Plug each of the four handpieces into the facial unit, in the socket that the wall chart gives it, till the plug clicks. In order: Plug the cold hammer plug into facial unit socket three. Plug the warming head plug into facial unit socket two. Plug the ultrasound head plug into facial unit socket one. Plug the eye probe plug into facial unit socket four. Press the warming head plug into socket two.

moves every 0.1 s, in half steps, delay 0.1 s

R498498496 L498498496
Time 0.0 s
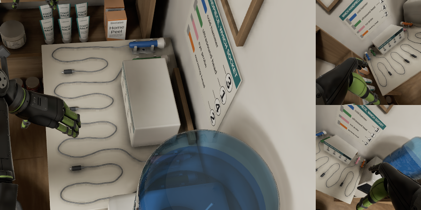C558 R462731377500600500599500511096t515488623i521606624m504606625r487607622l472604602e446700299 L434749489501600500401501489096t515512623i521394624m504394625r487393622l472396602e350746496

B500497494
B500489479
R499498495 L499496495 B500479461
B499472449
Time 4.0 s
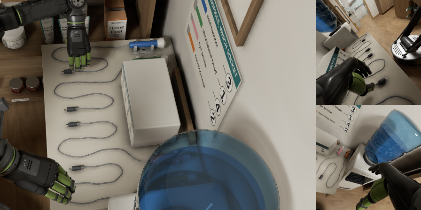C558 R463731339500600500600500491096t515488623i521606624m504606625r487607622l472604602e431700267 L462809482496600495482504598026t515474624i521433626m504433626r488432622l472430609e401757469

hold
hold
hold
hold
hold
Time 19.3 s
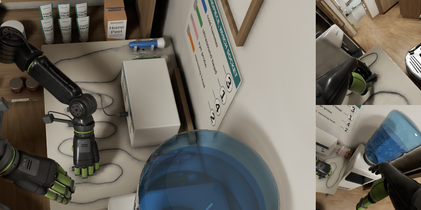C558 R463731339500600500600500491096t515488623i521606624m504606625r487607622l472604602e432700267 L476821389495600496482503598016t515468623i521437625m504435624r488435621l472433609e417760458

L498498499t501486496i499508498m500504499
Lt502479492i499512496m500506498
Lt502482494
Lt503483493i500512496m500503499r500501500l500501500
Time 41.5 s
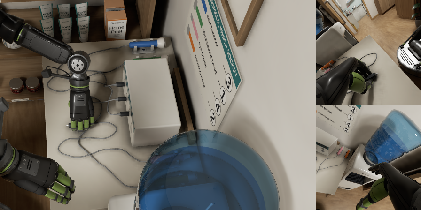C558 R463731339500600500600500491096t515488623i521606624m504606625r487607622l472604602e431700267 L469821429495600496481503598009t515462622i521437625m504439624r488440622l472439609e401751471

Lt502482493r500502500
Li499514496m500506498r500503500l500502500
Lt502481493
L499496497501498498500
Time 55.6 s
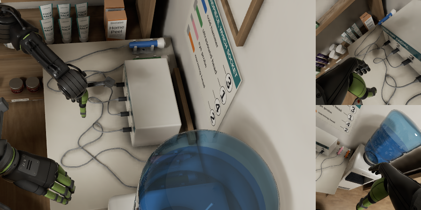C558 R463731339500600500600500491096t515488623i521606624m504606625r487607622l472604602e432700267 L473797429510597477517476405052t515487624i521420626m504420626r488419621l472417610e416746465

hold
hold
hold
hold
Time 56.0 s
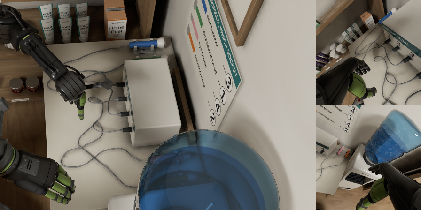C558 R463731339500600500600500491096t515488623i521606624m504606625r487607622l472604602e432700267 L473797429509597477517476405052t515487624i521420626m504420626r488419621l472417610e416746465

hold
hold
hold
hold
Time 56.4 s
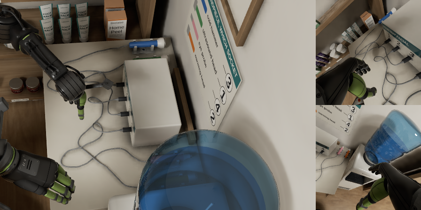C558 R463731339500600500600500491096t515488623i521606624m504606625r487607622l472604602e432700267 L473797429509597477517476405052t515487624i521420626m504420626r488419621l472417610e416746465

done
